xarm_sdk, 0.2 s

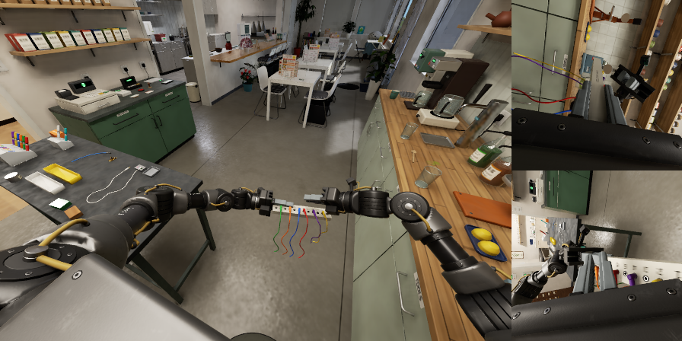R 601 30 208, 19 84 -51, 35 -54 -76, 9. L 581 88 148, 22 -98 0, 0 0 100, 19. Head 24 41. Camera 127 34 726, 69 31 -66, 41 -91 0
right.set_servo_cartesian([600.8, 29.6, 207.7, -123.6, -23.6, 2.2])
right.set_gripper_position(69)
left.set_servo_cartesian([581.4, 88.5, 148.1, 90.0, 0.1, 12.5])
left.set_gripper_position(150)
head.move(24.1, 41.3)

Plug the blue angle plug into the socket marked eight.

right.set_servo_cartesian([596.1, 24.8, 202.2, -134.1, -32.8, 4.8])
right.set_gripper_position(73)
left.set_servo_cartesian([584.1, 77.7, 142.3, 89.5, -0.1, 17.6])
left.set_gripper_position(0)
